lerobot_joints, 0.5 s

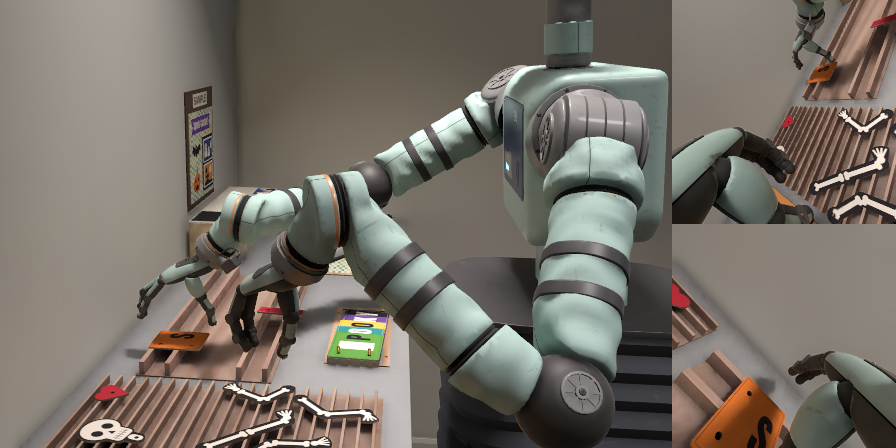R joints 60 13 -53 66 39 -80 83, 605 -1 59, 7 0 -100, 100 1 7, 81, tips 13 -18 99, 18 97 100, 3 98 101. L joints 9 42 9 128 87 -109 36, 403 304 159, 0 0 -100, -91 42 0, 32, tips 13 -17 104, 20 -62 105, 6 -62 105. Torso joints 284. Base. Camera 260 1084 505, 8 -97 -25, -100 -9 2
{"right_j1.pos": 60.3, "right_j2.pos": 13.1, "right_j3.pos": -53.0, "right_j4.pos": 65.8, "right_j5.pos": 39.5, "right_j6.pos": -80.2, "right_j7.pos": 83.4, "right_grip.pos": 100, "right_thumb_x.pos": 12.7, "right_thumb_y.pos": -18.5, "right_thumb_z.pos": 98.8, "right_index_x.pos": 18.0, "right_index_y.pos": 97.1, "right_index_z.pos": 99.7, "right_middle_x.pos": 3.5, "right_middle_y.pos": 97.5, "right_middle_z.pos": 101.0, "left_j1.pos": 9.4, "left_j2.pos": 42.0, "left_j3.pos": 8.7, "left_j4.pos": 128.3, "left_j5.pos": 87.4, "left_j6.pos": -108.6, "left_j7.pos": 36.1, "left_grip.pos": 40, "left_thumb_x.pos": 12.9, "left_thumb_y.pos": -17.0, "left_thumb_z.pos": 104.4, "left_index_x.pos": 19.7, "left_index_y.pos": -61.6, "left_index_z.pos": 105.2, "left_middle_x.pos": 5.5, "left_middle_y.pos": -62.2, "left_middle_z.pos": 105.3, "t1.pos": 283.9, "forward.pos": 0.0, "left.pos": 0.0, "turn_left.pos": 0.0}

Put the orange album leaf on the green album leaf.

{"right_j1.pos": 59.2, "right_j2.pos": 11.5, "right_j3.pos": -54.6, "right_j4.pos": 61.3, "right_j5.pos": 36.7, "right_j6.pos": -75.3, "right_j7.pos": 82.5, "right_grip.pos": 100, "right_thumb_x.pos": 12.6, "right_thumb_y.pos": -18.6, "right_thumb_z.pos": 98.8, "right_index_x.pos": 17.9, "right_index_y.pos": 97.2, "right_index_z.pos": 99.7, "right_middle_x.pos": 3.5, "right_middle_y.pos": 97.5, "right_middle_z.pos": 100.7, "left_j1.pos": 9.4, "left_j2.pos": 42.0, "left_j3.pos": 8.7, "left_j4.pos": 128.4, "left_j5.pos": 87.4, "left_j6.pos": -108.6, "left_j7.pos": 36.1, "left_grip.pos": 40, "left_thumb_x.pos": 12.9, "left_thumb_y.pos": -17.1, "left_thumb_z.pos": 104.5, "left_index_x.pos": 19.7, "left_index_y.pos": -61.6, "left_index_z.pos": 105.3, "left_middle_x.pos": 5.5, "left_middle_y.pos": -62.2, "left_middle_z.pos": 105.1, "t1.pos": 283.9, "forward.pos": 0.0, "left.pos": -0.1, "turn_left.pos": 0.0}
